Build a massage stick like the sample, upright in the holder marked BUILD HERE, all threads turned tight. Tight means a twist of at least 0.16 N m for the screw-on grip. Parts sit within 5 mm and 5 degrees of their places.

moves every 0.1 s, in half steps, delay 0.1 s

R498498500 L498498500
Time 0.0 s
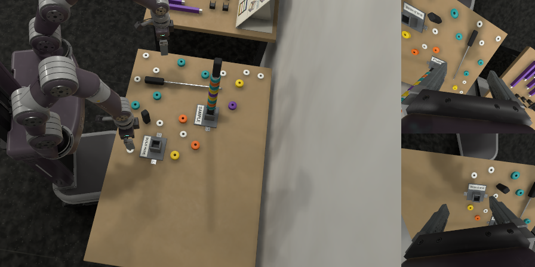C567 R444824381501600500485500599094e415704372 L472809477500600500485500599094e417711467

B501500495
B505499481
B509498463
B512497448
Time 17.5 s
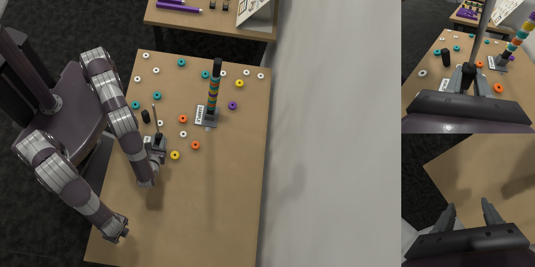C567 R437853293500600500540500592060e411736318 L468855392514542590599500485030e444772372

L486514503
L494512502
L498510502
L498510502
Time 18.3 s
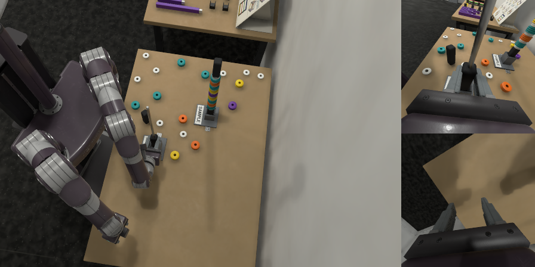C567 R437853293500600500540500592060e411736318 L463860392513542590599500486030e442776370

hold
hold
hold
L498506504
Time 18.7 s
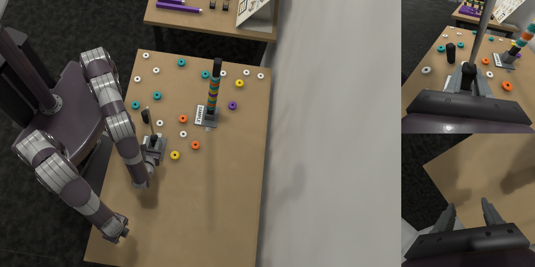C567 R437853293500600500540500592060e411736318 L463861392513543590599500485030e442777370

L498518504
L498528504
L500532504
L500532504
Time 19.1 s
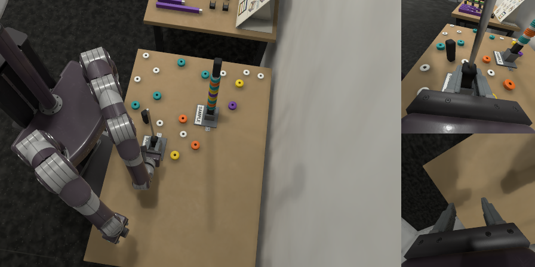C567 R437853293500600500540500592060e411736318 L463866392513542590599500485030e443780369

L498530504
L498520504
L498512504500500500530
hold
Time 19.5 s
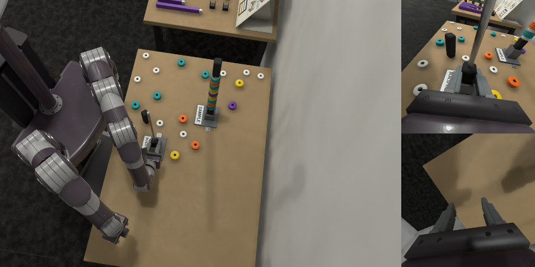C567 R437853293500600500540500592060e411736318 L463871392513542590599500485030e443786369

hold
hold
L500498502
hold
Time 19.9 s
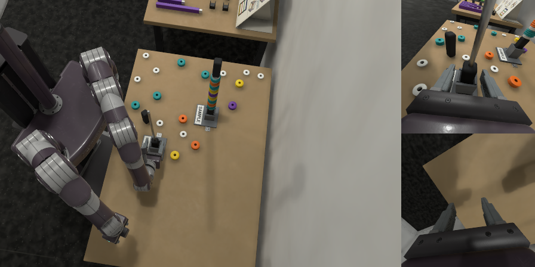C567 R437853293500600500540500592060e411736318 L463872392513542590599500485060e443787369

L500498500
L501496482
L504490462502504502500
L517474451508512508500
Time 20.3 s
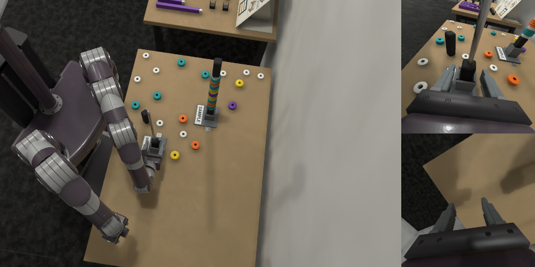C567 R437853293500600500540500592060e411736318 L464872389513542590599500485060e443787368

L531458452511520513500
L544450466513524515500
L553444485517526517500
L556442499521526517500
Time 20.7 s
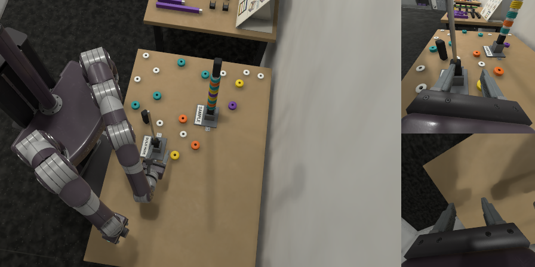C567 R437853293500600500540500592060e411736318 L471863380523536590595512471060e441789367

L558442507521526517500
L557442513523524517500
L557442515523524515500
L555444517525524515500
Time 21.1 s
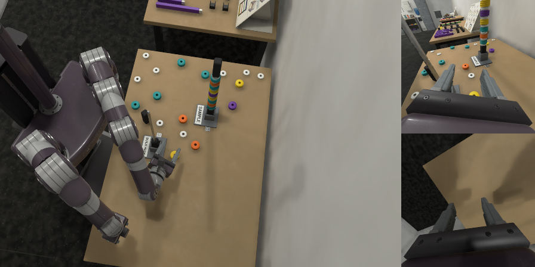C567 R437853293500600500540500592060e411736318 L484850381535525590586530458060e444784369

L555442519525522515500
L553444519525520515500
L553446521527520516500
L553446519527522516500
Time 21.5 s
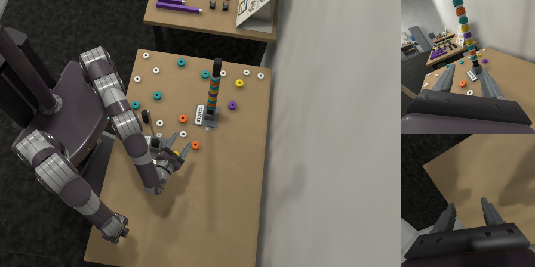C567 R437853293500600500540500592060e411736318 L495840384546515588575546453060e448778372

L553446517527522516500
L553448515529520514500
L555448515529520512500
L553450511527522512500
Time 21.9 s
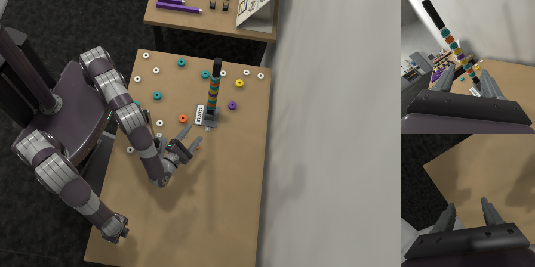C567 R437853293500600500540500592060e411736318 L508827388559502581560566455060e451772375

L553452511527522512500
L552454509529520512500
L552456507529520512500
L552458503530522510500
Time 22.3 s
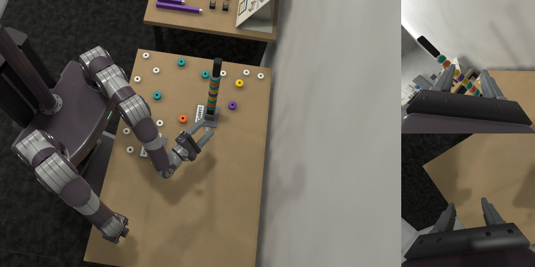C567 R437853293500600500540500592060e411736318 L520817390571491570547580462060e455766380

L550460501528522508500
L548462501528520508500
L546464499530520508500
L544468494530522508500
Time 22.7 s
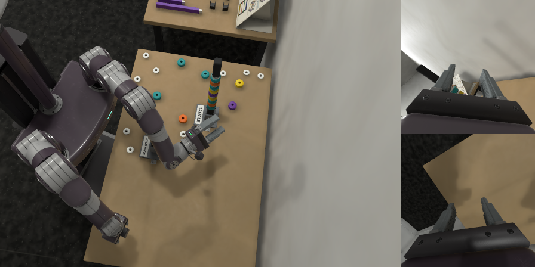C567 R437853293500600500540500592060e411736318 L531808389581482556537589475060e459762385

L540470492530522508500
L538474492530522506500
L536476492530522506500
L532482492530520506500
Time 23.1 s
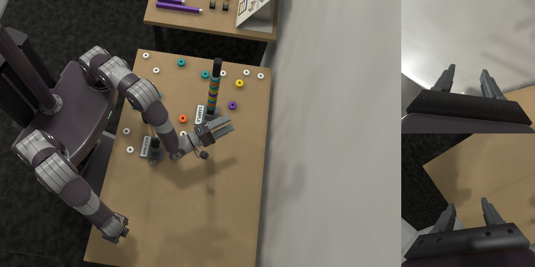C567 R437853293500600500540500592060e411736318 L540802387590476537529595491060e462758390

L529486492530520506500
L527490491532520506500
L523494491532518504500
L518498493530518504500
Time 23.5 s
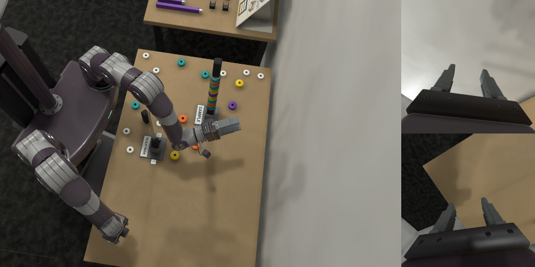C567 R437853293500600500540500592060e411736318 L546799385594473520526596507060e465756395

L516502493532518504500
L514508495532516504500
L512512495532516504500
L510514495532516506500
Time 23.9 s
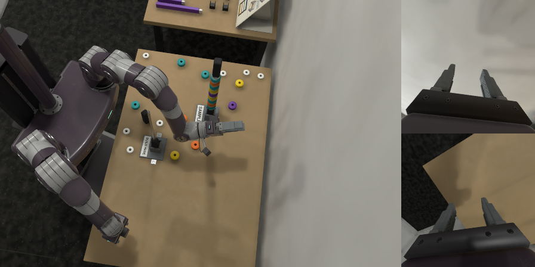C567 R437853293500600500540500592060e411736318 L551801383596474499525592530060e468755400

L506518496532516506500
L502522498532516504500
L500526500532516504500
L498530500532516504500
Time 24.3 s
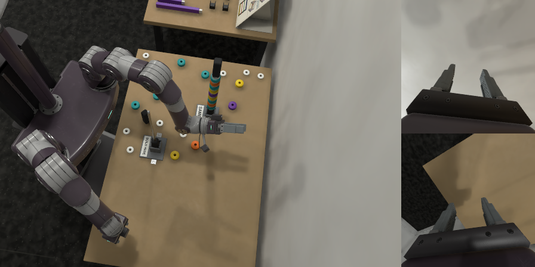C567 R437853293500600500540500592060e411736318 L552805381596479482527583549060e471755405

L496532500532516504500
L494536504532516506500
L492538506532518506500
L488540505532518506500
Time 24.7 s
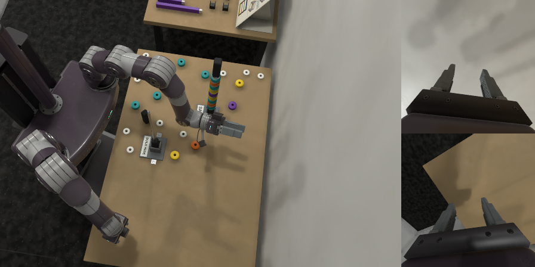C567 R437853293500600500540500592060e411736318 L551813381594489467531570564060e474756411

L486544507532518506500
L481546509532518504500e519506525
L479548511532518504500e519506525
Re504500498 L475550513532518506500e517506525
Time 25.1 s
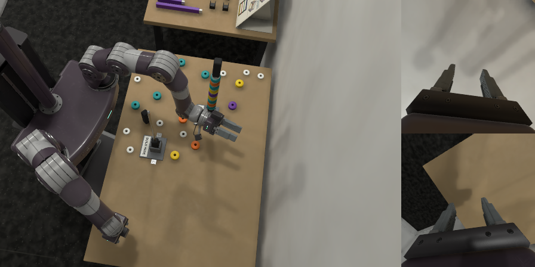C567 R437853293500600500540500592060e412735318 L548823383588502453539554575060e478757416

L473554515530518508500
L469552516530520506500
L465554518530522506500
L463552520528522506500
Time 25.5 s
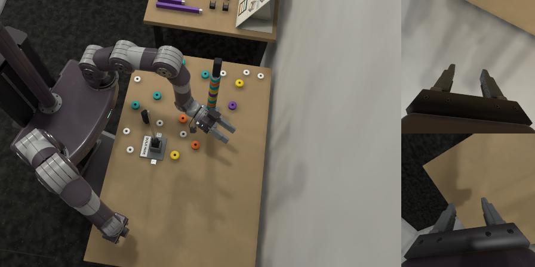C567 R437853293500600500540500592060e412735318 L543834385582516444546539579060e481758422

L459554522528522506500
L455556526528522506500
L453554525528522508500
L449552525528524506500
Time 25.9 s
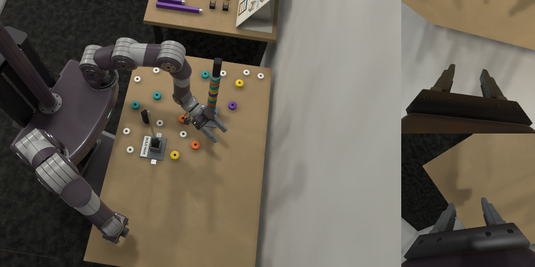C567 R437853293500600500540500592060e412735318 L533848391569534436560522577060e483760429

L446550527526526505500
L442550531524526505500
L440550533524526505500
L438548533524528505500
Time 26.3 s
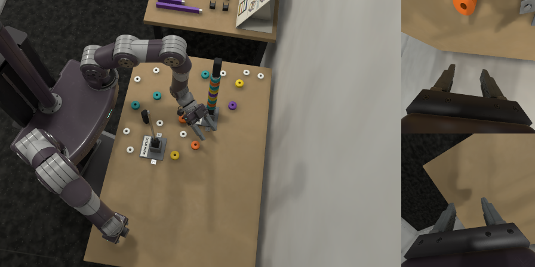C567 R437853293500600500540500592060e412735318 L521860397555549432573511567060e484763436

L434546532524528505500
L432546532522530505500
L430544534520530505500
L432540534518528503500
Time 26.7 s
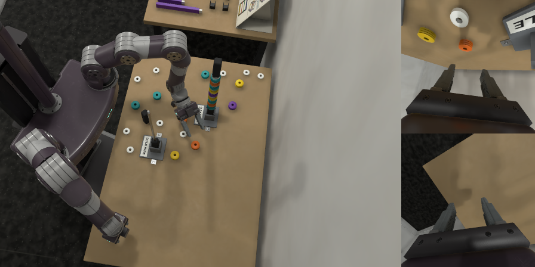C567 R437853293500600500540500592060e412735318 L507870404538562432586503551060e485765444

L438536529516526503500
L463520518510516503500
L486506505
hold
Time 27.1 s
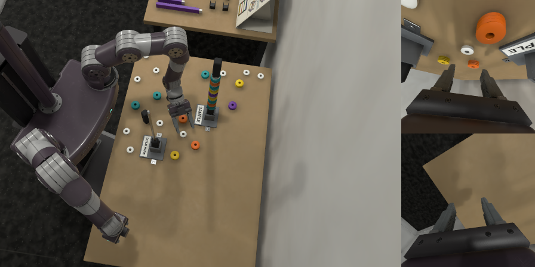C567 R437853293500600500540500592060e412735318 L497877410527569433593500537060e485768449

L500498500500500500500
hold
L498500502500502500500
L488508505502506500500
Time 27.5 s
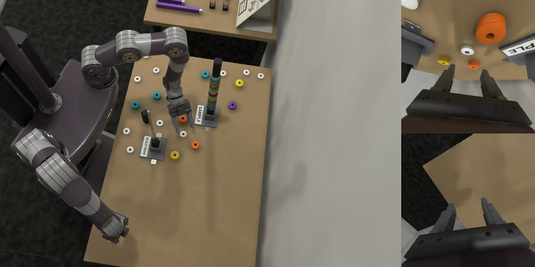C567 R437853293500600500540500592060e412735318 L497877409527569433593500537060e485768450

L477516509504508500500
L484512507504506500500
hold
hold
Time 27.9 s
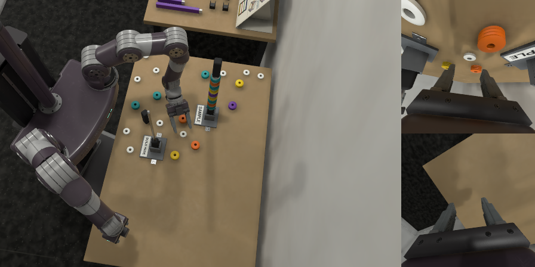C567 R437853293500600500540500592060e412735318 L494879411523571433594500533060e486770451

L498498500
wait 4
L498498500
hold
hold
L498504496
L500510492
L503520488
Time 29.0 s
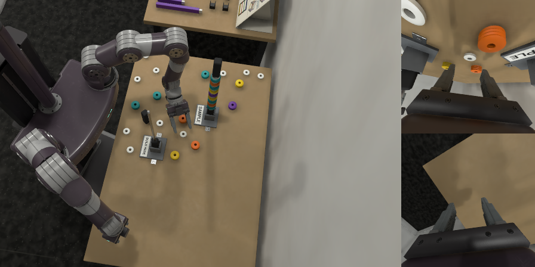C567 R437853293500600500540500592060e412735318 L494880410523571433594500533060e486770450

L505528488
L503528490
L500524494
L500516498
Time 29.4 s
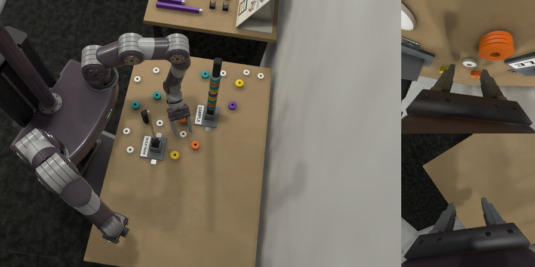C567 R437853293500600500540500592060e412735318 L495885408523571433595500533060e487776448

L500508500
hold
L498500500
L498498500500500500460
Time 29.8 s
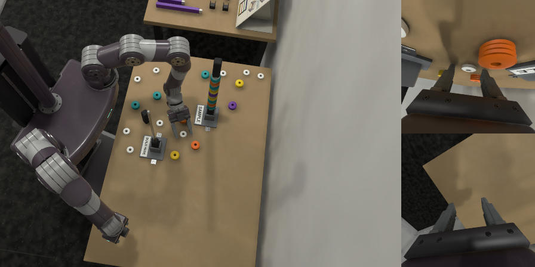C567 R437853293500600500540500592060e412735318 L495888407523571433594500533060e488779447

hold
hold
hold
hold
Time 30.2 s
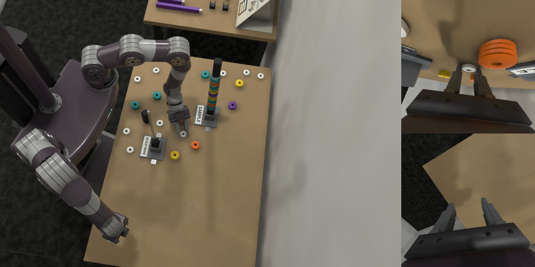C567 R437853293500600500540500592060e412735318 L495888407523571433594500533030e488779447

hold
L498484500
L498466500500502500500
L496442500500506500500
L496422502498510498500
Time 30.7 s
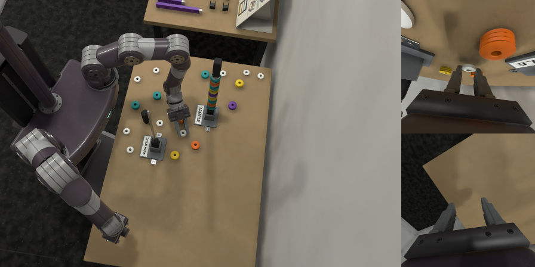C567 R437853293500600500540500592060e412735318 L495883407523571433595500532030e487775447

L492406502498518498500
L488398501498524498500
L486394501498528498500
L484394501498532498500
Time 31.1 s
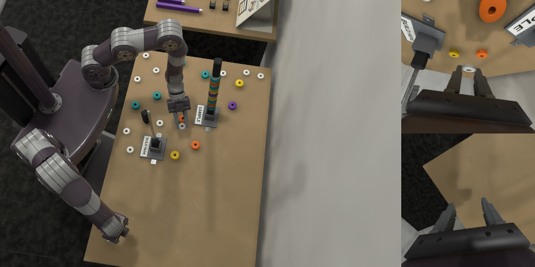C567 R437853293500600500540500592060e412735318 L493863408515570431598498519030e481756448

L482396499498534498500
L482396499498534500500
L478394497498534500500
L474396495498534500500
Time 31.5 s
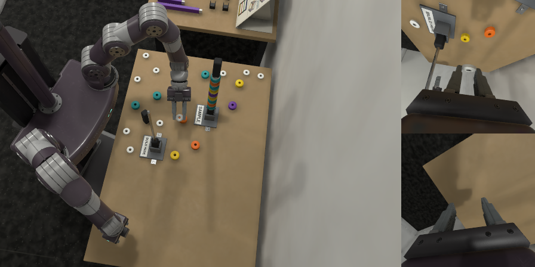C567 R437853293500600500540500592060e412735318 L490843408501570429600496498030e469737448

L472398494496534500500
L470398492496534500500
L468398490498532500500
L467398488500530502500
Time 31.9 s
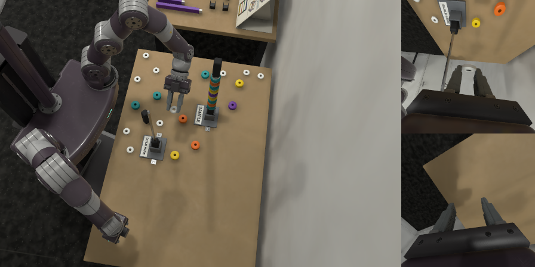C567 R437853293500600500540500592060e412735318 L484818406483569430596495471030e455724445

L463400486500528502500
L459402484502526504500
L453408477502524504500
L448416469504524504500
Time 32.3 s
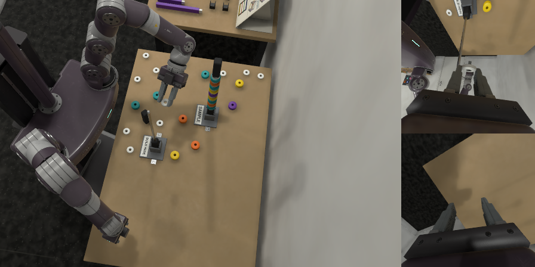C567 R437853293500600500540500592060e412735318 L476797402469570436588497453030e441716441

L446436457504518504500
L447462449502512504500
L458484456
L472496468
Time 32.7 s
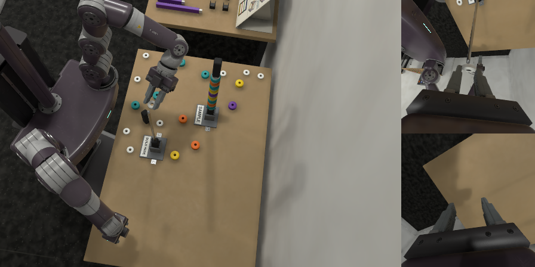C567 R437853293500600500540500592060e412735318 L464786393460571442582500443030e429713438

L485500485498502500500
hold
hold
hold
hold
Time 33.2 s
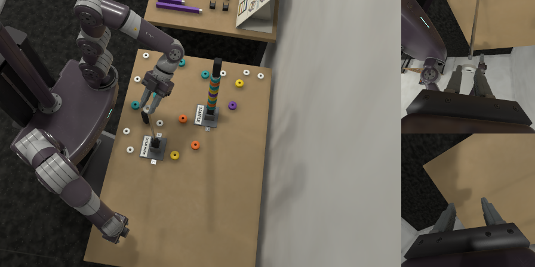C567 R437853293500600500540500592060e412735318 L462786390459571442582500442030e427712438

L498510502
L498520504
L500518504
L500514502
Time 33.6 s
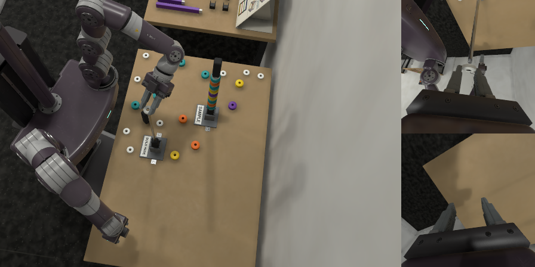C567 R437853293500600500540500592060e412735318 L462789390459571442582500442030e428712437

L498512502
L496510502
hold
hold
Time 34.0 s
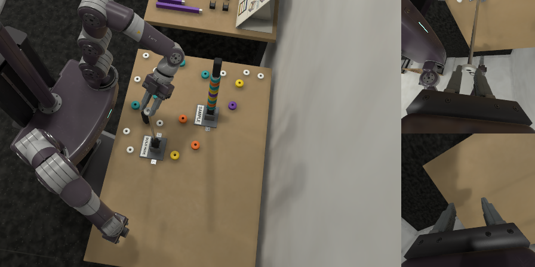C567 R437853293500600500540500592060e412735318 L462791390459571442582500442030e430713437

hold
L500512502
L500528502
L498550500
L498568500
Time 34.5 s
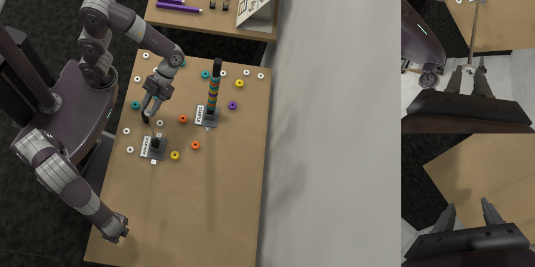C567 R437853293500600500540500592060e412735318 L462794390459571442582500442030e432713437

L498584502
L498594504
L498596504
L498596502
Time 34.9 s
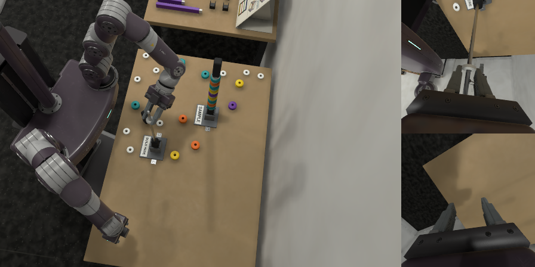C567 R437853293500600500540500592060e412735318 L462812390459570442581500442030e444718434

L498596502
L498598502
L498598502
L498596502
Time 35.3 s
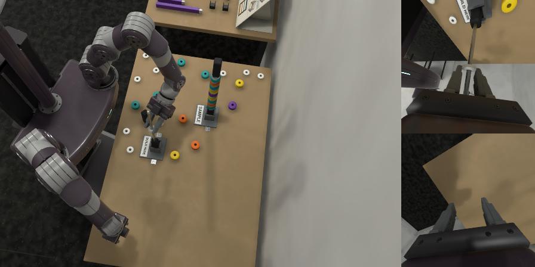C567 R437853293500600500540500592060e412735318 L462834390459570442581500442030e461730430

L498592502
L498584502
L500568500
L500548500
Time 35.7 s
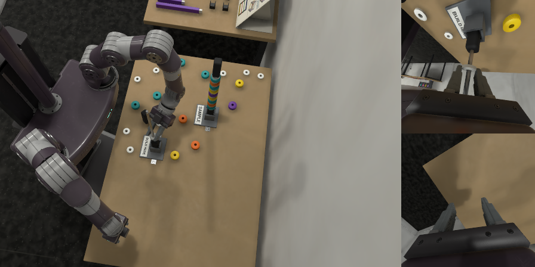C567 R437853293500600500540500592060e412735318 L462855390459570442581500442030e474746427

L500526500
L498510502500500500530
L498502502
hold
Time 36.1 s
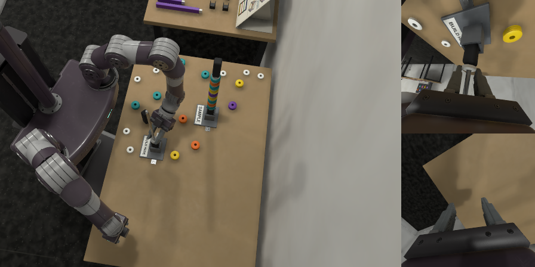C567 R437853293500600500540500592060e412735318 L462862390459571442582500442030e478753426

L500498500
L502498502
L509498515500498500500
L516498531500494500500
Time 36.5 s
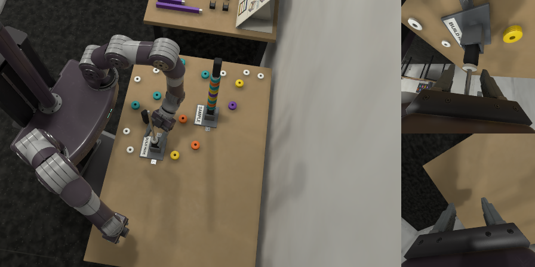C567 R437853293500600500540500592060e412735318 L462862390459571442581500442060e478753426

L527498554500488500500
L534498572500480500500
L536500578500470500500
L532504578500464498500
